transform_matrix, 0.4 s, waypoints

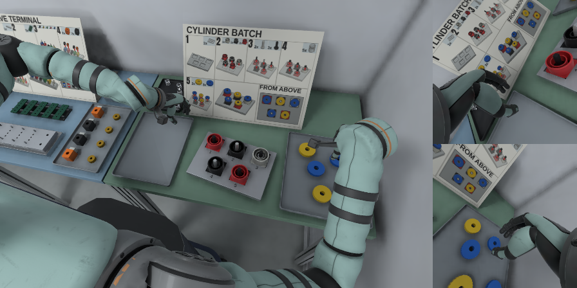R 465 -448 121, 0 0 -100, 99 -16 0, 32, tips 13 17 105, 20 62 106, 6 62 105. L 486 16 87, 1 -1 -100, -95 32 -1, 37, tips 12 -15 104, 20 -64 105, 6 -64 105. Base. Camera 74 -296 661, 50 24 -83, 32 -94 -8
right matrix: 0.159 0.987 0.004 0.465 0.987 -0.159 0.003 -0.448 0.003 0.003 -1.000 0.121; gripper: 0.032; thumb: 0.013 0.017 0.105; index: 0.020 0.062 0.106; middle: 0.006 0.062 0.105
left matrix: -0.319 -0.948 0.005 0.486 -0.948 0.319 -0.007 0.016 0.005 -0.007 -1.000 0.087; gripper: 0.037; thumb: 0.012 -0.015 0.104; index: 0.020 -0.064 0.105; middle: 0.006 -0.064 0.105
base: 0.000 0.000 0.000

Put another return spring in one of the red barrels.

right matrix: 0.160 0.987 0.003 0.465 0.987 -0.160 0.002 -0.448 0.003 0.003 -1.000 0.122; gripper: 0.033
left matrix: -0.245 -0.970 0.001 0.582 -0.970 0.245 0.001 0.121 -0.001 -0.001 -1.000 0.082; middle: 0.005 -0.064 0.105
